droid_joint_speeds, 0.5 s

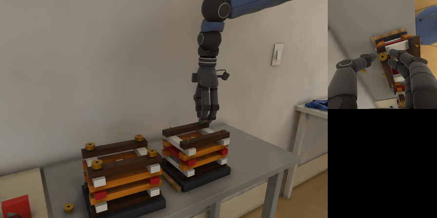R joints 122 48 -126 118 -70 13 13, 672 -305 183, 1 0 -100, -80 60 0, 33, tips 0 -28 176, 15 27 178, -15 27 178. Torso joints 631. Base. Camera 261 379 456, 63 -72 -31, -75 -66 2

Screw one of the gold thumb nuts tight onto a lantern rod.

[0.06, -0.03, -0.09, 0.01, 0.08, 0.02, -1.79, 0.78, 0.000, 0.000, 0.000, 0.000, 0.000, 0.000, 0.000, 0.000, 0.000, 0.001, 0.000, 0.000, 0.000]
